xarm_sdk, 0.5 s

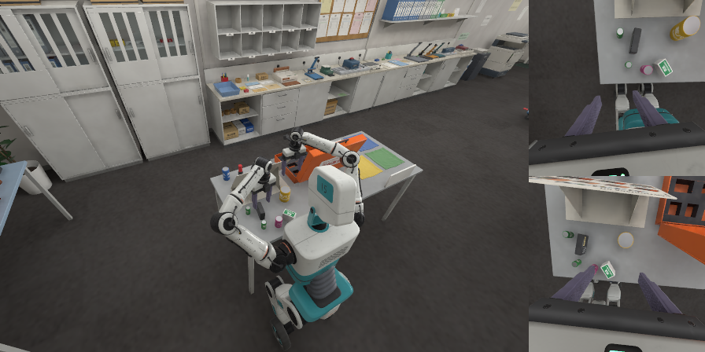R 460 -119 350, 0 0 -100, -6 -100 0, 100. L 321 163 352, 0 1 -100, 10 -99 -1, 72. Base. Camera -322 537 1228, 63 -38 -68, -49 -87 3
right.set_servo_cartesian([460.5, -119.4, 350.4, 179.8, 0.1, -3.7])
right.set_gripper_position(664)
left.set_servo_cartesian([320.7, 162.6, 351.9, -179.7, -0.1, 6.0])
left.set_gripper_position(477)
base.move(0.0, 0.0, 0.0)

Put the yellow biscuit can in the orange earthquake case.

right.set_servo_cartesian([495.3, -136.7, 254.3, 180.2, -0.1, -7.0])
left.set_servo_cartesian([323.7, 127.5, 287.4, -180.0, -0.1, 12.2])
left.set_gripper_position(478)
